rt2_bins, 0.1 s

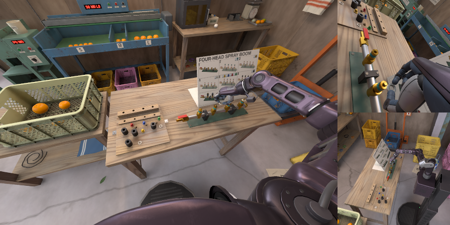R 484 -352 122, 0 1 -100, 66 75 0, 7, tips 14 25 90, 15 51 92, 6 37 56, -9 35 50, -18 34 46. Base. Head -9 52. Camera 125 -15 566, 61 -10 -79, -16 -99 0

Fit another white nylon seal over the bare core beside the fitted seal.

0 131 114 126 128 128 128 247 128 128 128 128 128 128 128 128 128 128 128 128 128 128 128 128 128 128 128 128
